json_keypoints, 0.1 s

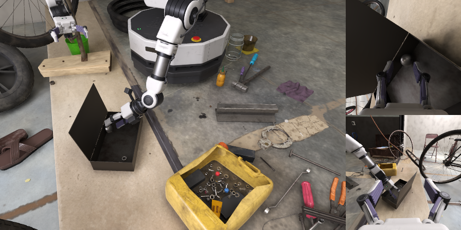R 552 -226 354, 63 78 -7, 78 -62 7, 96. L 650 -45 54, 28 -72 -64, -63 36 -69, 50. Camera 1151 399 713, -68 -25 -69, -36 93 2
{"right": {"points": [476.5, -319.6, 362.2, 506.5, -190.4, 349.5, 596.9, -262.5, 358.0]}, "left": {"points": [616.1, 41.3, 130.7, 628.1, -32.3, 30.4, 672.2, -57.4, 78.5]}}

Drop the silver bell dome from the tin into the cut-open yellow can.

{"right": {"points": [476.5, -319.6, 362.2, 506.4, -190.4, 349.4, 596.9, -262.5, 358.0]}, "left": {"points": [615.5, 34.4, 138.0, 621.6, -41.1, 38.6, 679.4, -53.3, 76.1]}}
